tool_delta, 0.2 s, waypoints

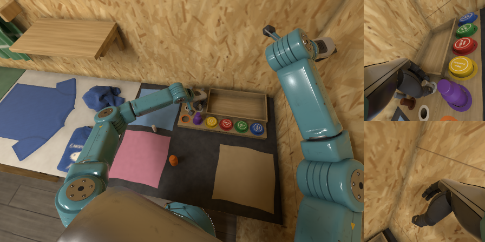R 352 378 404, 25 87 41, 93 -34 15, 58, tips 15 10 124, 21 83 126, 4 83 126. L 50 726 475, 4 100 1, -78 4 -63, 16, tips 15 -31 125, 22 -63 126, 4 -63 125. Base. Camera 781, -5 88 48, 100 6 0

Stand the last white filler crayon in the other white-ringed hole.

R500500500500500500501t500500500i500500500 L500500500500500500509t500504499i500496500m500496500 B500500500
